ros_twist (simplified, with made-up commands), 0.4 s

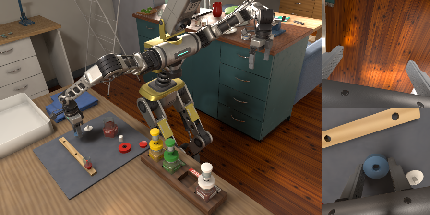R -18 -612 69, 0 -1 -100, -100 5 0, 41. L 475 141 331, 0 0 -100, 0 100 0, 110. Base. Camera 1089 -933 894, -66 51 -56, 65 76 -8

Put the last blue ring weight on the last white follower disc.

right_twist: {linear: {x: -0.150, y: 0.169, z: -0.012}, angular: {x: 0.01, y: 0.00, z: 0.23}}
right_gripper: {position: 0.033}
left_twist: {linear: {x: 0.000, y: 0.000, z: 0.000}, angular: {x: 0.00, y: 0.00, z: 0.00}}
left_gripper: {position: 0.110}
cmd_vel: {linear: {x: 0.000, y: 0.000}, angular: {z: 0.000}}
